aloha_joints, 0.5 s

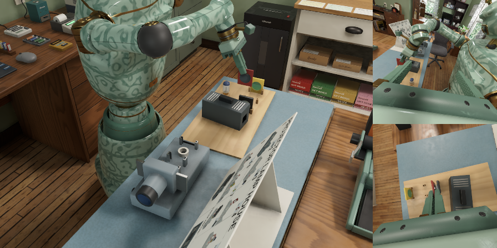R joints 118 17 -94 103 -134 99 53, 549 -10 171, 45 5 -89, 8 -100 -2, 3. L joints 22 108 7 125 -18 68 -92, 368 194 356, -1 -95 -30, -100 0 3, 110. Torso joints 216. Base. Camera 896 -989 737, -40 68 -62, 87 50 -1
[0.389, 1.881, 0.129, 2.186, -0.306, 1.179, -1.602, 1.00, 2.054, 0.297, -1.640, 1.800, -2.337, 1.733, 0.926, 0.02, 0.216, 0.000, 0.000, 0.000]

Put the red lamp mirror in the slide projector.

[0.389, 1.882, 0.130, 2.186, -0.305, 1.179, -1.601, 1.00, 2.105, 0.687, -1.637, 2.067, -2.288, 1.731, 0.801, 0.00, 0.216, 0.000, 0.000, 0.000]
